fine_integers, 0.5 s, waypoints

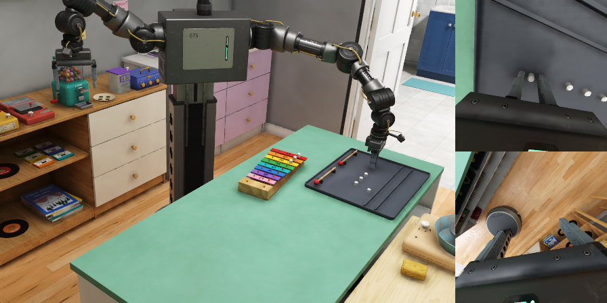R 350 -528 1147, 0 0 -100, 0 -100 0, 110. L 524 607 805, 0 0 -100, 67 -74 0, 28. Base. Camera 1994 -528 1688, -85 29 -44, 30 95 5
35011,-52757,114666,-31414,3,5,11000,52422,60713,80465,-29288,-11361,15,2769,0,0,0

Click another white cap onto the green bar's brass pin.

34993,-52732,114692,-31421,3,12,11000,52407,60672,80103,-29182,-11556,42,0,1,0,0
